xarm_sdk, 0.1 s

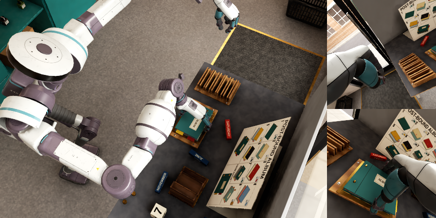R 774 73 912, -1 -2 -100, 97 -23 0, 119, tips 21 -15 151, 30 125 155, 6 124 154. L 819 476 1123, -1 -1 -100, -97 26 0, 2, tips 21 -41 153, 24 -74 155, 9 -54 92. Base. Camera 845 -683 2372, -14 47 -87, 97 25 -1
right.set_servo_cartesian([774.5, 73.3, 912.0, -179.8, 1.3, 76.6])
right.set_gripper_position(849)
right.move_thumb(21.4, -15.1, 151.4)
right.move_index(29.8, 124.7, 154.8)
right.move_middle(5.6, 123.8, 154.5)
left.set_servo_cartesian([819.4, 476.0, 1123.4, 179.8, -0.6, -104.8])
left.set_gripper_position(17)
left.move_thumb(21.3, -41.3, 152.8)
left.move_index(23.8, -74.3, 155.2)
left.move_middle(9.0, -53.9, 92.4)
base.move(0.0, 0.0, 0.0)

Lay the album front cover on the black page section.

right.set_servo_cartesian([774.5, 73.3, 921.0, -179.8, 1.3, 76.6])
right.set_gripper_position(847)
right.move_thumb(21.4, -20.1, 149.4)
right.move_index(29.8, 127.7, 154.8)
right.move_middle(5.6, 126.8, 154.5)
left.set_servo_cartesian([819.5, 475.7, 1123.2, 179.8, -0.6, -104.8])
left.set_gripper_position(18)
left.move_thumb(21.8, -40.6, 153.3)
left.move_index(23.8, -74.2, 155.2)
left.move_middle(9.0, -53.9, 92.5)
